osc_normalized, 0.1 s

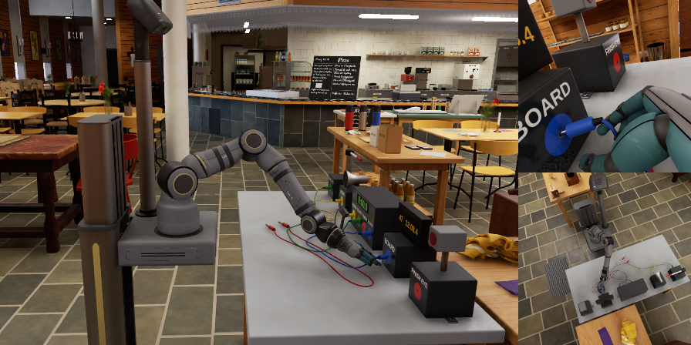R 648 -133 35, 86 0 -50, 0 -100 0, 15, tips 13 20 104, 13 59 105, 5 37 62. Base. Camera 212 -1334 588, 7 97 -23, 100 -7 2

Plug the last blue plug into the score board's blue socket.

[0.011, -0.006, 0.018, 0.005, 0.028, 0.042, 0.63, 0.000, 0.000, 0.000, 0.000, 0.000, 0.000, 0.000, 0.000, 0.000, 0.000, 0.000, 0.000]
